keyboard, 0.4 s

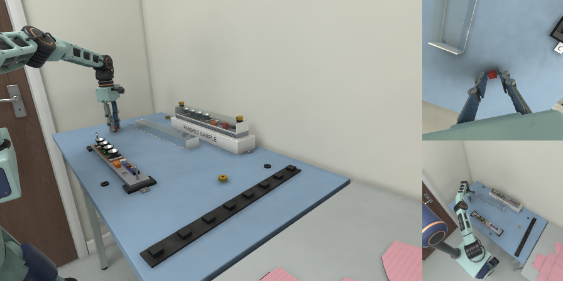R -467 324 1147, 1 100 0, -19 0 -98, 34. Base. Camera 355, -2 34 94, 100 4 0

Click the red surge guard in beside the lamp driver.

> x25
